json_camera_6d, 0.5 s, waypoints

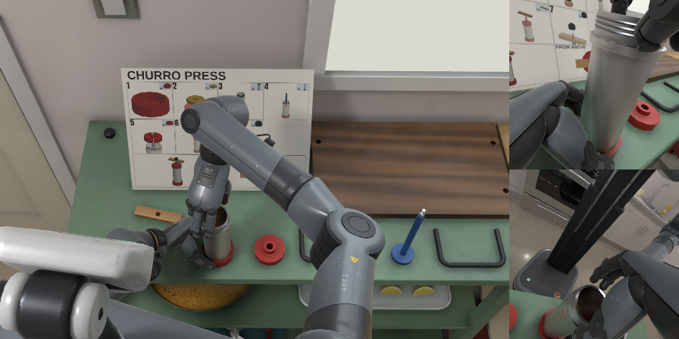R -80 94 1195, 0 55 83, -39 77 -51, 68, tips 17 5 124, 27 89 125, 6 89 125, -13 40 66. L -88 175 1321, 69 54 48, -25 80 -54, 64, tips 17 -7 124, 27 -87 125, 6 -88 124, -14 -43 56. Base. Camera 1223, 0 -55 -84
{"right": {"position": [-0.080, 0.094, 1.195], "rotation": [0.922, 0.324, -0.213, -0.388, 0.769, -0.509], "gripper": 0.068, "thumb": [0.017, 0.005, 0.124], "index": [0.027, 0.089, 0.125], "middle": [0.006, 0.089, 0.125], "ring": [-0.013, 0.040, 0.066]}, "left": {"position": [-0.088, 0.175, 1.321], "rotation": [0.676, -0.249, -0.694, -0.254, 0.804, -0.537], "gripper": 0.064, "thumb": [0.017, -0.007, 0.124], "index": [0.027, -0.087, 0.125], "middle": [0.006, -0.088, 0.124], "ring": [-0.014, -0.043, 0.056]}, "base": [0.000, 0.000, 0.000]}

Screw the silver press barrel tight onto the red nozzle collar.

{"right": {"position": [-0.080, 0.094, 1.196], "rotation": [0.887, 0.386, -0.255, -0.462, 0.739, -0.489], "gripper": 0.056, "thumb": [0.017, 0.012, 0.124], "index": [0.027, 0.083, 0.125], "middle": [0.006, 0.082, 0.125], "ring": [-0.013, 0.040, 0.066]}, "left": {"position": [-0.088, 0.175, 1.321], "rotation": [0.677, -0.252, -0.692, -0.255, 0.802, -0.541], "gripper": 0.049, "thumb": [0.020, -0.034, 0.121], "index": [0.026, -0.074, 0.124], "middle": [0.006, -0.075, 0.123], "ring": [-0.013, -0.043, 0.056]}, "base": [0.000, 0.000, 0.000]}
